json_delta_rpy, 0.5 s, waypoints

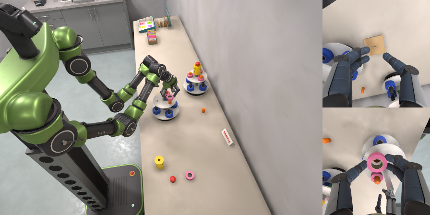R 544 233 194, -3 0 -100, -98 -19 3, 37, tips 0 -27 145, 12 27 146, -12 28 147. L 484 456 132, 0 0 -100, 47 88 0, 30, tips 0 24 145, 12 -23 147, -12 -23 147. Base. Camera 438 -641 1044, 3 68 -73, 99 -13 -7

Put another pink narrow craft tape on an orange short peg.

{"right": {"position": {"x": -0.6, "y": -0.2, "z": -42.6}, "rotation": {"roll": 0.4, "pitch": -0.1, "yaw": 0.0}, "grip": 0.18, "thumb": {"thumb_x": 0.0, "thumb_y": 8.8, "thumb_z": -2.4}, "index": {"index_x": 0.0, "index_y": -7.4, "index_z": -1.2}, "middle": {"middle_x": 0.0, "middle_y": -9.0, "middle_z": -3.0}}, "left": {"position": {"x": -1.0, "y": -0.2, "z": 0.5}, "grip": 0.24, "thumb": {"thumb_x": 0.0, "thumb_y": 0.6, "thumb_z": 0.0}, "index": {"index_x": 0.0, "index_y": -0.2, "index_z": -0.1}, "middle": {"middle_x": 0.0, "middle_y": -0.3, "middle_z": 0.1}}}
